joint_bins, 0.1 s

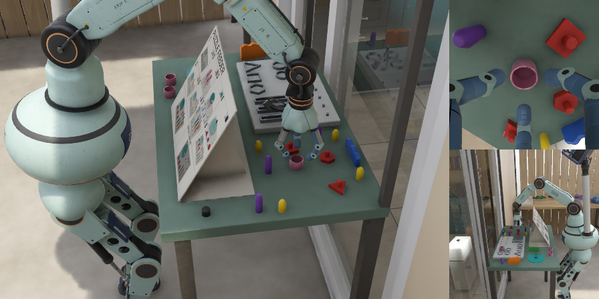R joints 20 44 87 4 41 -43, 516 -198 54, 0 0 -100, 94 35 0, 48, tips 0 -32 146, 28 16 147, -27 16 146. Torso joints 284. Base. Camera 219 -1295 978, 7 77 -63, 99 -12 -3

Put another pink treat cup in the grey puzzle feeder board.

128 130 129 128 126 128 86 128 128 128 128 128 128 128 128 128 128 128 128 128
